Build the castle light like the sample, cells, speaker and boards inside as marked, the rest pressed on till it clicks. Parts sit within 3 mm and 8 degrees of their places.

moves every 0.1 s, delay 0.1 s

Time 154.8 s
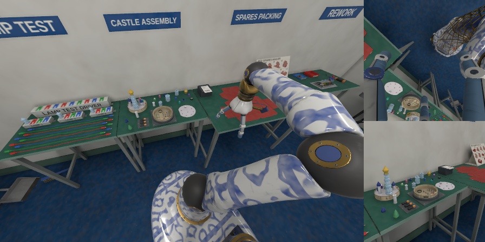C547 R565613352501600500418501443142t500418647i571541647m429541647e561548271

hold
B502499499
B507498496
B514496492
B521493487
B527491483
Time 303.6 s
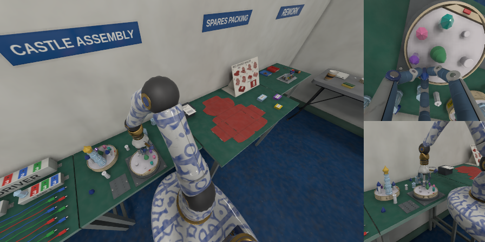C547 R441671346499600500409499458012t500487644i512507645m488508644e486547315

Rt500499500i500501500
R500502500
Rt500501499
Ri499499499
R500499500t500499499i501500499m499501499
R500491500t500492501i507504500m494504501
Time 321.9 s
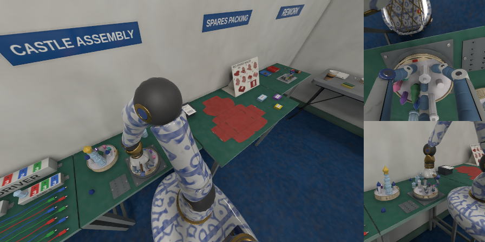C547 R447670320500600500400500509035t500475647i522513647m478513647e488540299

R499479500
R497467498
R491460496
R475467489
R458478482
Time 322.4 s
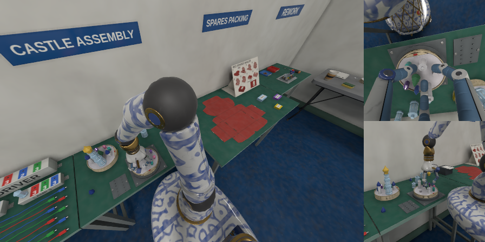C547 R444657319500600500400500509035t500475647i522513647m478513647e495536291

R449488479
R448494478
R448499478
R447502477
R447504477
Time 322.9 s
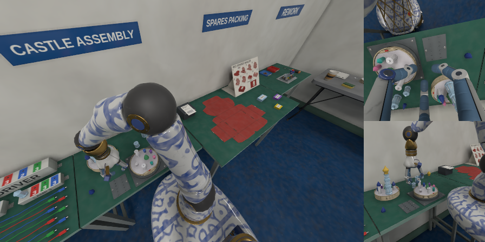C547 R415650307501600500400501509035t500474647i522513647m478513647e479542294

R449507478
R449512479
R450516479
R457522482500500502500
R465526486
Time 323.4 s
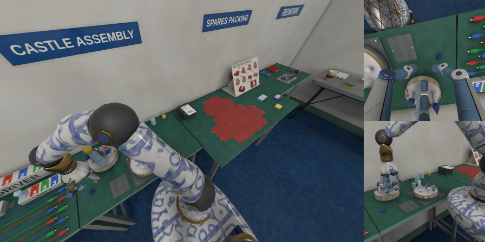C547 R390655296501600500400501509035t500474647i522513647m478513647e461554294

R479524492
R491520497
R497511499
hold
hold
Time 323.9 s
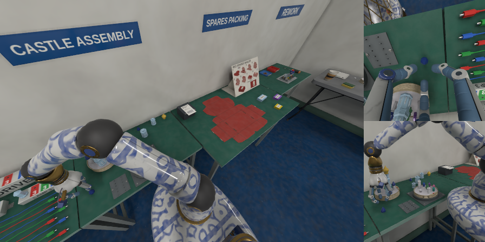C547 R379666291500600500400500509035t500474647i522513647m478513647e450564293

hold
hold
R500506501
R500513502
R500519502
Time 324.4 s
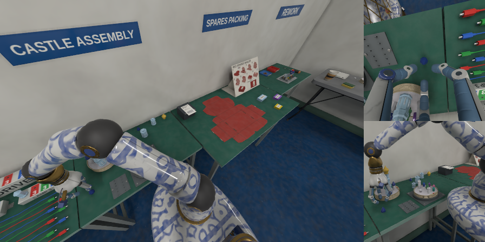C547 R379667291499600500400499509035t500474647i522513647m478513647e450564293

R501524501
R501523500
R500520500
R500515500
R500510500
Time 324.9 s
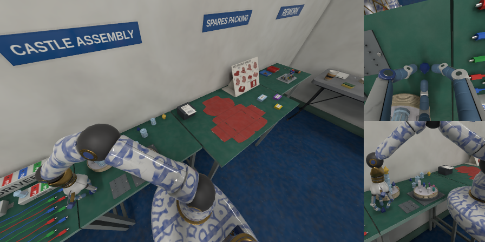C547 R379679292500600500400500509035t500474647i522513647m478513647e446569294

R500505500
hold
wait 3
Rt500506500i495497500m505497500
Rt500511500i490494500m510495500
Rt500512500i489494500m510494500
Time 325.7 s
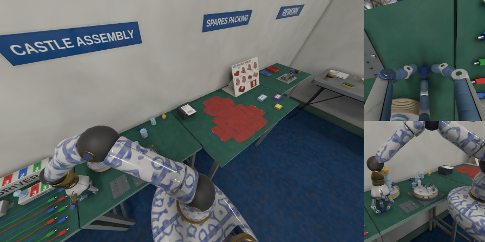C547 R379682292500600500400500509034t500475647i522513647m478513647e445571294

Rt500504499i497498499m504498499
Rt500505497i493496496m507496496
hold
R501494501t500507497i491494496m508495496
R501484501t500507498m508496497
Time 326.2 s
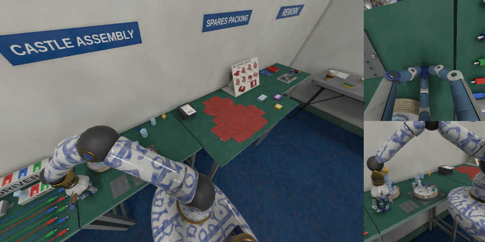C547 R379682292500600500400500509018t500484646i515509646m485509646e445571294

R506473505
R514462512
R523459520
R531463528
R536470533
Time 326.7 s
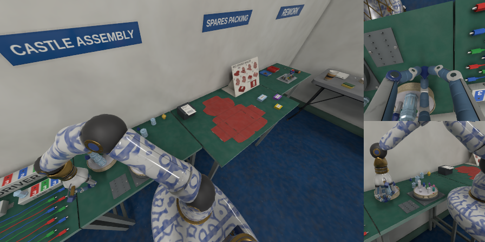C547 R385666297499600500400499509017t500484647i514509647m485509647e455560295

R540476537
R542482537
R543486538500500498500
R543490540
R543494540
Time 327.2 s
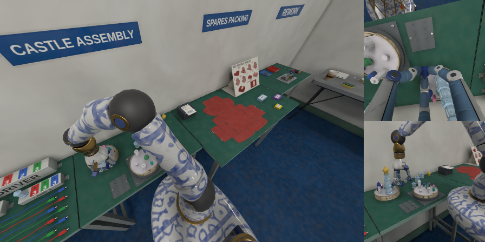C547 R407653317499600500400499509017t500484647i514509647m485509647e474547300

R542496538
R540499535
R532502529
R522504521
R513504512
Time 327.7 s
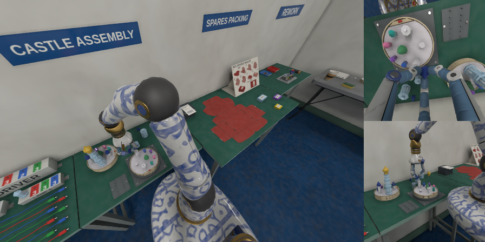C547 R428652337500600500400500509017t500484647i514509647m485509647e486542303

hold
hold
hold
hold
hold
